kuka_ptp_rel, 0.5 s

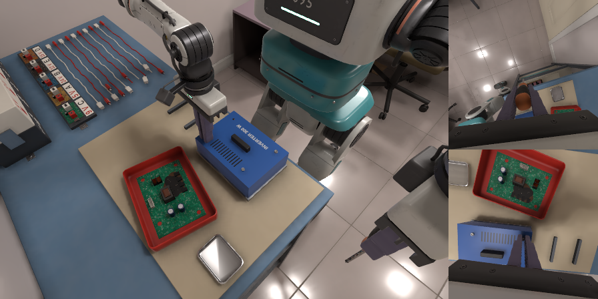R joints 91 24 -90 108 90 -90 86, 395 -52 92, 1 0 -100, -3 -100 0, 8. L joints 142 64 -124 103 114 -99 114, 406 362 254, 0 0 -100, 98 -18 0, 29. Torso joints 320. Base. Camera 615 302 614, -35 -45 -82, -74 67 -5

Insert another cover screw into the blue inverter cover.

R: PTP_REL {A1 0.86, A2 0.21, A3 -0.24, A4 -0.11, A5 0.93, A6 0.37, A7 24.42}
R: GRIP(0.0)
L: PTP_REL {A1 0.11, A2 0.00, A3 0.05, A4 -0.02, A5 0.06, A6 -0.12, A7 0.01}
L: GRIP(0.1)
SET_torso({t1 -0.8})
